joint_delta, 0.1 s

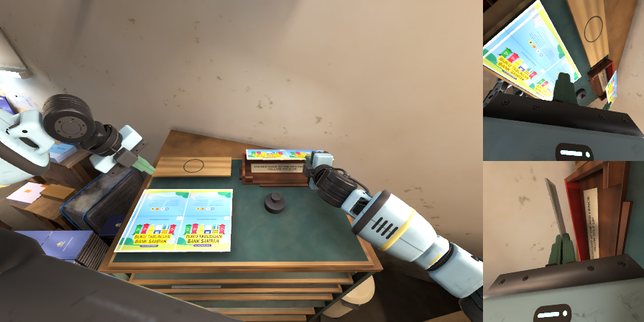R joints 69 25 -69 87 0 -45 -24, 677 -81 989, 91 24 -34, -33 -8 -94, 1. L joints 60 80 -38 123 85 -76 -81, 425 363 1065, 36 -21 -91, 78 -46 42, 0. Torso joints 491. Base. Head 15 41. Camera 130 21 1423, 73 19 -66, 26 -97 0

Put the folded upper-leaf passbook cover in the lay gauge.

R567486470463662465419499
